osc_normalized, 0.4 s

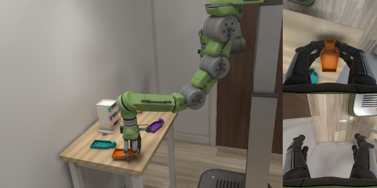R 271 -545 927, 0 0 -100, 0 100 0, 126, tips 18 -74 147, 18 74 147, -18 74 147, -18 -74 147. L 413 499 826, 0 0 -100, -20 98 0, 21, tips 18 18 144, 18 -19 144, -18 -33 146, -18 32 146. Camera -48 1380 1502, 38 -85 -37, -92 -38 -9

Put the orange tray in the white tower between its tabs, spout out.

[0.000, 0.000, 0.000, 0.000, 0.000, 0.000, -1.00, 0.000, 0.000, 0.000, 0.000, 0.000, 0.000, 0.000, 0.000, 0.000, 0.000, 0.000, 0.000, 0.085, -0.325, 0.155, 0.002, -0.002, -0.077, 0.91, 0.000, 0.000, 0.000, 0.000, 0.000, 0.000, 0.000, 0.000, 0.000, 0.000, 0.000, 0.000]
